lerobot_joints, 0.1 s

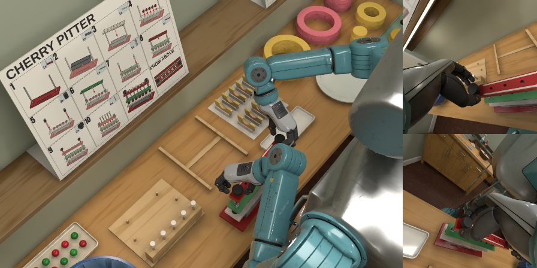R joints 50 32 -68 83 89 -104 -120, 337 -190 182, 0 0 -100, -98 19 0, 36, tips 16 21 124, 24 72 125, 6 72 126. L joints 14 1 -61 107 -27 -110 79, 326 16 183, 0 0 -100, -88 -48 0, 36, tips 15 -21 124, 24 -72 125, 7 -73 126. Torso joints 548. Base. Camera -44 588 1383, 38 -44 -82, -76 -65 0
{"right_j1.pos": 50.2, "right_j2.pos": 32.1, "right_j3.pos": -68.4, "right_j4.pos": 83.4, "right_j5.pos": 88.6, "right_j6.pos": -103.7, "right_j7.pos": -120.1, "right_grip.pos": 38, "right_thumb_x.pos": 15.6, "right_thumb_y.pos": 20.8, "right_thumb_z.pos": 124.3, "right_index_x.pos": 24.3, "right_index_y.pos": 72.4, "right_index_z.pos": 125.3, "right_middle_x.pos": 6.2, "right_middle_y.pos": 72.0, "right_middle_z.pos": 125.6, "left_j1.pos": 13.9, "left_j2.pos": 0.6, "left_j3.pos": -60.6, "left_j4.pos": 106.7, "left_j5.pos": -26.9, "left_j6.pos": -109.6, "left_j7.pos": 79.0, "left_grip.pos": 37, "left_thumb_x.pos": 15.1, "left_thumb_y.pos": -21.4, "left_thumb_z.pos": 124.2, "left_index_x.pos": 24.2, "left_index_y.pos": -72.0, "left_index_z.pos": 125.2, "left_middle_x.pos": 6.7, "left_middle_y.pos": -72.6, "left_middle_z.pos": 125.5, "t1.pos": 548.0, "forward.pos": 0.0, "left.pos": 0.0, "turn_left.pos": 0.0}

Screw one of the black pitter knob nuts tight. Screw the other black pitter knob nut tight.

{"right_j1.pos": 50.1, "right_j2.pos": 32.2, "right_j3.pos": -68.3, "right_j4.pos": 83.4, "right_j5.pos": 88.7, "right_j6.pos": -103.6, "right_j7.pos": -119.8, "right_grip.pos": 33, "right_thumb_x.pos": 14.7, "right_thumb_y.pos": 24.8, "right_thumb_z.pos": 124.3, "right_index_x.pos": 24.3, "right_index_y.pos": 69.4, "right_index_z.pos": 125.3, "right_middle_x.pos": 6.2, "right_middle_y.pos": 68.0, "right_middle_z.pos": 125.6, "left_j1.pos": 14.0, "left_j2.pos": 0.7, "left_j3.pos": -60.6, "left_j4.pos": 106.8, "left_j5.pos": -26.7, "left_j6.pos": -109.5, "left_j7.pos": 78.8, "left_grip.pos": 34, "left_thumb_x.pos": 15.1, "left_thumb_y.pos": -24.4, "left_thumb_z.pos": 124.2, "left_index_x.pos": 24.2, "left_index_y.pos": -69.0, "left_index_z.pos": 125.2, "left_middle_x.pos": 6.7, "left_middle_y.pos": -68.6, "left_middle_z.pos": 125.5, "t1.pos": 548.0, "forward.pos": 0.0, "left.pos": 0.0, "turn_left.pos": 0.0}
